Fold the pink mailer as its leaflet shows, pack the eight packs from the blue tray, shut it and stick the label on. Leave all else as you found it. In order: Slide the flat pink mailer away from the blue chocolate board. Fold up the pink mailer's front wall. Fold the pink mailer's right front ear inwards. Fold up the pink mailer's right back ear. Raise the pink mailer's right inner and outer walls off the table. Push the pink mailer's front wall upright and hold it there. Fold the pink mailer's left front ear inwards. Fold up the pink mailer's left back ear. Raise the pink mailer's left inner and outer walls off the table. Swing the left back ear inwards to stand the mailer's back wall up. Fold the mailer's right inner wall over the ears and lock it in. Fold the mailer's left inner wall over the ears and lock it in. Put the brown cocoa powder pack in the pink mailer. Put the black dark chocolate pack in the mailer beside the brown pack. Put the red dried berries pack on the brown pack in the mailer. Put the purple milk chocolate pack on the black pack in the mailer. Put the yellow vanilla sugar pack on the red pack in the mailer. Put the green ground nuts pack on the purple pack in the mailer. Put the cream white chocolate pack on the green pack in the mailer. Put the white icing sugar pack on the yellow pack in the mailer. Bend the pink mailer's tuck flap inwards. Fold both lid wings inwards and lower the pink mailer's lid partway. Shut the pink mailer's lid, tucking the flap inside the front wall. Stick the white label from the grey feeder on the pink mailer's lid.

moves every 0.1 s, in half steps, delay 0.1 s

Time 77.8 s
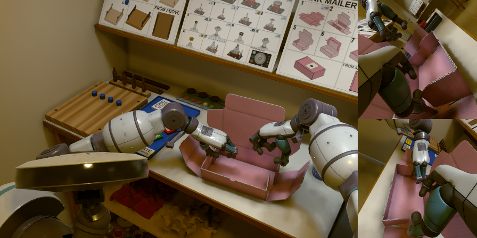C536 R577720504496600500428497569026t524526633i525590635m508555593e604680378 L543742533543588521415531543016t525467633i526416635m508446592e394737517

R536478516511466510500
R527486514508474506500 Lt502506503
R513498509
hold
hold
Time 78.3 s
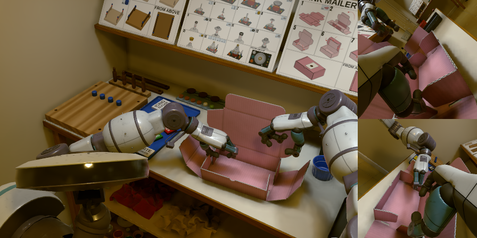C536 R583714506488599508414486548026t524526633i525590635m508555593e602683385 L544742533543588521415531542016t525468633i526416635m508446592e394737518

Lt501507503
R504506506 Lt501506502
R504506506499500502500i500501501
Rt501497505i499505507 Lt501506502
Rt500486516i497518517
Rt502472519i497530517 Lt501506502
